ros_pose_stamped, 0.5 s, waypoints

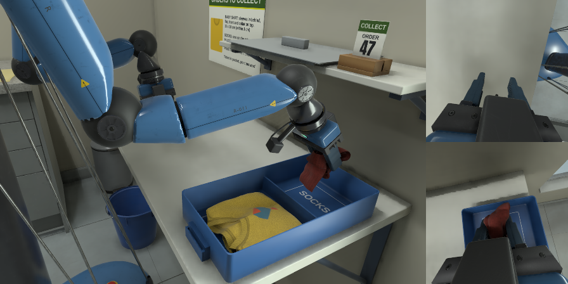R 639 -210 933, 56 11 -82, 19 -98 0, 36. L 323 117 926, 19 -17 -97, -98 -12 -17, 50. Base. Camera 222 -693 1257, 26 86 -44, 96 -29 1
right_pose: {position: {x: 0.6395, y: -0.2102, z: 0.9329}, orientation: {x: -0.951, y: -0.089, z: -0.296, w: 0.030}}
right_gripper: {position: 0.0359}
left_pose: {position: {x: 0.3225, y: 0.1166, z: 0.9256}, orientation: {x: 0.737, y: -0.664, z: 0.128, w: 0.002}}
left_gripper: {position: 0.0504}
base: {forward: 0.0000, left: 0.0000, turn_left: 0.000}

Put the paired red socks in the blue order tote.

right_pose: {position: {x: 0.6542, y: -0.2133, z: 0.9106}, orientation: {x: -0.947, y: -0.094, z: -0.305, w: 0.029}}
right_gripper: {position: 0.0357}
left_pose: {position: {x: 0.3226, y: 0.1167, z: 0.9254}, orientation: {x: 0.737, y: -0.664, z: 0.129, w: 0.003}}
base: {forward: 0.0001, left: 0.0002, turn_left: 0.000}
